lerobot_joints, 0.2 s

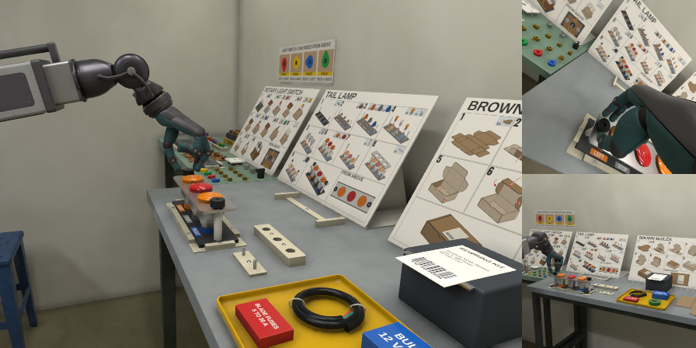R joints -12 102 29 1 -65 -2, 640 142 94, 0 -1 -100, 97 24 -1, 28, tips 14 26 122, 24 69 123, 6 69 123, -9 30 75, -17 31 65. Torso joints 510. Base. Camera 727 -732 282, 9 97 -23, 100 -9 3
{"j1.pos": -11.9, "j2.pos": 101.9, "j3.pos": 28.9, "j4.pos": 0.8, "j5.pos": -65.3, "j6.pos": -2.0, "grip.pos": 30, "thumb_x.pos": 14.4, "thumb_y.pos": 25.9, "thumb_z.pos": 121.6, "index_x.pos": 24.0, "index_y.pos": 68.9, "index_z.pos": 123.2, "middle_x.pos": 5.9, "middle_y.pos": 69.2, "middle_z.pos": 122.7, "ring_x.pos": -8.6, "ring_y.pos": 30.1, "ring_z.pos": 74.8, "little_x.pos": -17.5, "little_y.pos": 31.0, "little_z.pos": 64.5, "t1.pos": 509.7, "forward.pos": 0.0, "left.pos": 0.0, "turn_left.pos": 0.0}

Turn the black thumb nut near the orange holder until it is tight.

{"j1.pos": -6.5, "j2.pos": 101.2, "j3.pos": 47.8, "j4.pos": 20.3, "j5.pos": -70.0, "j6.pos": -34.9, "grip.pos": 30, "thumb_x.pos": 14.5, "thumb_y.pos": 25.1, "thumb_z.pos": 121.6, "index_x.pos": 24.0, "index_y.pos": 68.7, "index_z.pos": 123.2, "middle_x.pos": 5.9, "middle_y.pos": 69.3, "middle_z.pos": 122.6, "ring_x.pos": -8.6, "ring_y.pos": 31.1, "ring_z.pos": 77.8, "little_x.pos": -17.5, "little_y.pos": 32.0, "little_z.pos": 70.5, "t1.pos": 509.7, "forward.pos": 0.0, "left.pos": 0.0, "turn_left.pos": 0.0}
